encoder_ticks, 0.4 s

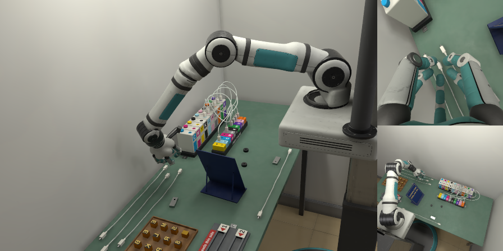R joints -23 67 73 -40 58 -44, 657 106 938, 7 -57 -82, -7 82 -57, 28, tips 0 -22 147, 21 -7 147, 13 17 147, -13 18 147, -21 -7 147. Torso joints 866. Base. Camera -82 1171 1775, 45 -76 -48, -88 -46 -10
1785,2813,2883,1588,2704,1543,28,0,-22,147,21,-7,147,13,17,147,-13,18,147,-21,-7,147,866,0,0,2048

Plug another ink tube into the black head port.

1767,2914,2793,1547,2739,1568,28,0,-22,147,21,-7,147,12,17,147,-12,17,147,-21,-7,147,866,0,0,2048
